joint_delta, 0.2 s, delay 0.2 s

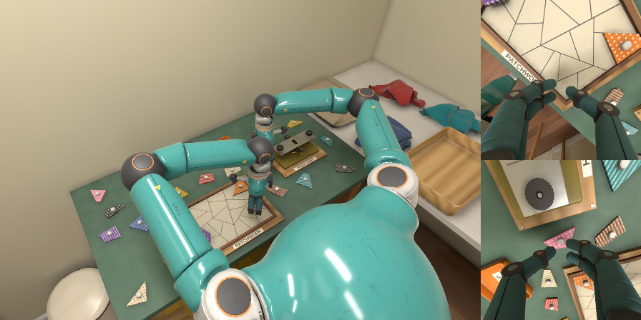R joints 105 66 -71 102 -85 89 73, 510 -184 61, -6 1 -100, -97 22 6, 15, tips 0 -16 145, 12 16 146, -12 16 146. L joints 127 35 -86 114 -79 79 58, 353 -37 75, -3 3 -100, 70 -71 -5, 14, tips 0 16 145, 12 -15 146, -12 -15 147. Torso joints 374. Base. Camera -82 312 882, 57 -38 -73, -56 -83 -1

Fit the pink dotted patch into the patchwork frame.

Rt500500500i500500500m500499500 L486705485615512493612502t500500500i500499500m500499500 B500500500
